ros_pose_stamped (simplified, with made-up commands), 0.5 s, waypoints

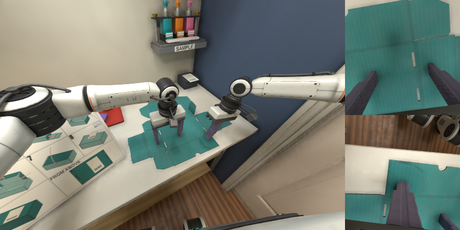R 430 -224 19, -6 25 -97, -26 93 25, 0. L 459 -41 15, 1 0 -100, -25 97 0, 99. Base. Head -9 45. Camera 148 -12 468, 71 -11 -70, -15 -99 0
right_pose: {position: {x: 0.4301, y: -0.2242, z: 0.0191}, orientation: {x: 0.133, y: -0.983, z: -0.127, w: 0.016}}
right_gripper: {position: 0.0000}
left_pose: {position: {x: 0.4590, y: -0.0411, z: 0.0147}, orientation: {x: -0.128, y: 0.992, z: 0.000, w: 0.006}}
left_gripper: {position: 0.0993}
base: {forward: 0.0000, left: 0.0000, turn_left: 0.000}
head: {pan: -0.152, tilt: 0.779}

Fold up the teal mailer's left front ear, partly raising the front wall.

right_pose: {position: {x: 0.4872, y: -0.2099, z: 0.0326}, orientation: {x: 0.131, y: -0.990, z: -0.060, w: 0.005}}
right_gripper: {position: 0.0503}
left_pose: {position: {x: 0.4531, y: -0.0265, z: 0.0270}, orientation: {x: -0.128, y: 0.992, z: 0.001, w: 0.002}}
left_gripper: {position: 0.0593}
base: {forward: 0.0000, left: 0.0001, turn_left: 0.000}
